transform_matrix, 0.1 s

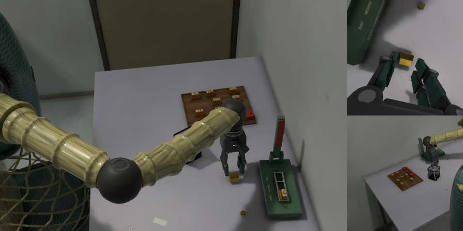R 774 -502 49, -6 -26 -96, -98 20 1, 41. Base. Camera 333 -1285 1340, 19 63 -75, 94 -34 -5
matrix: -0.189 -0.980 -0.058 0.774 -0.945 0.198 -0.262 -0.502 0.268 0.005 -0.963 0.049; gripper: 0.041
base: 0.000 0.000 0.000

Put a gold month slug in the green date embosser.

matrix: -0.186 -0.980 -0.068 0.773 -0.940 0.198 -0.277 -0.507 0.285 0.012 -0.958 0.033
